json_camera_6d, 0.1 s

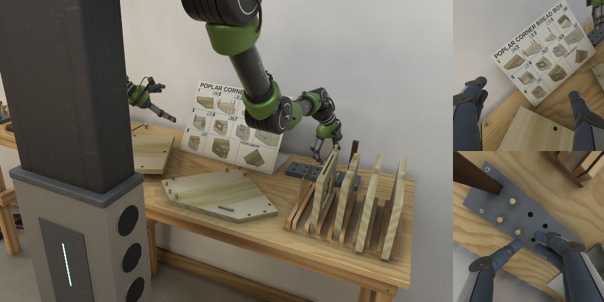R 358 29 1384, -4 92 39, -95 9 -30, 18, tips 0 -18 146, 12 17 147, -12 17 146. L -220 -173 1373, 66 11 74, 37 81 -45, 126, tips 0 75 145, 12 -74 147, -12 -74 147. Base. Camera 654, 2 -91 -42
{"right": {"position": [0.358, 0.029, 1.384], "rotation": [0.310, 0.383, -0.870, -0.950, 0.086, -0.300], "gripper": 0.018, "thumb": [0.000, -0.018, 0.146], "index": [0.012, 0.017, 0.147], "middle": [-0.012, 0.017, 0.146]}, "left": {"position": [-0.220, -0.173, 1.373], "rotation": [0.654, -0.574, -0.493, 0.373, 0.812, -0.450], "gripper": 0.126, "thumb": [0.000, 0.075, 0.145], "index": [0.012, -0.074, 0.147], "middle": [-0.012, -0.074, 0.147]}, "base": [0.000, 0.000, 0.000]}

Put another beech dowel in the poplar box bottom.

{"right": {"position": [0.378, 0.031, 1.386], "rotation": [0.275, 0.408, -0.871, -0.961, 0.095, -0.259], "gripper": 0.018, "thumb": [0.000, -0.018, 0.146], "index": [0.012, 0.017, 0.147], "middle": [-0.012, 0.017, 0.146]}, "left": {"position": [-0.220, -0.173, 1.373], "rotation": [0.654, -0.574, -0.494, 0.373, 0.812, -0.450], "gripper": 0.126, "thumb": [0.000, 0.075, 0.145], "index": [0.012, -0.074, 0.147], "middle": [-0.012, -0.074, 0.147]}, "base": [0.000, 0.000, 0.000]}
